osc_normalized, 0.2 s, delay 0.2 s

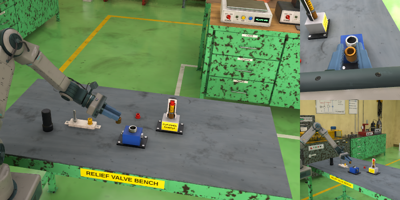R 519 -342 122, -9 -91 -41, -99 10 0, 23. Camera -742 -532 955, 86 4 -51, 7 -100 5

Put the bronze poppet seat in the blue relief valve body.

[-0.023, -0.146, -0.035, 0.000, 0.000, 0.000, 0.99]
